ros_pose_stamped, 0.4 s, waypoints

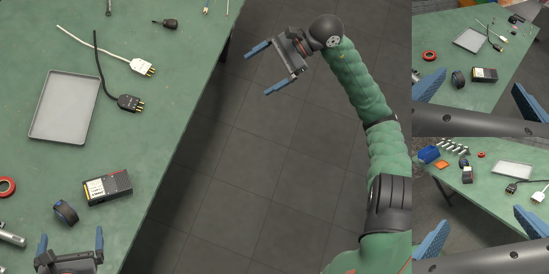R 464 -541 280, 67 49 -55, 65 -75 13, 107. L 779 19 275, 30 -82 -48, -92 -39 8, 110. Camera 512 276 1389, 3 -47 -88, -96 -25 9
right_pose: {position: {x: 0.4639, y: -0.5414, z: 0.2799}, orientation: {x: -0.814, y: -0.335, z: -0.460, w: 0.112}}
right_gripper: {position: 0.1068}
left_pose: {position: {x: 0.7785, y: 0.0194, z: 0.2751}, orientation: {x: 0.729, y: -0.457, z: 0.404, w: 0.311}}
left_gripper: {position: 0.1100}

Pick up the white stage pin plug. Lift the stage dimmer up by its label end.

right_pose: {position: {x: 0.5313, y: -0.5595, z: 0.2396}, orientation: {x: -0.853, y: -0.255, z: -0.447, w: 0.083}}
right_gripper: {position: 0.0998}
left_pose: {position: {x: 0.7882, y: -0.0199, z: 0.2406}, orientation: {x: 0.666, y: -0.570, z: 0.358, w: 0.322}}
left_gripper: {position: 0.1060}
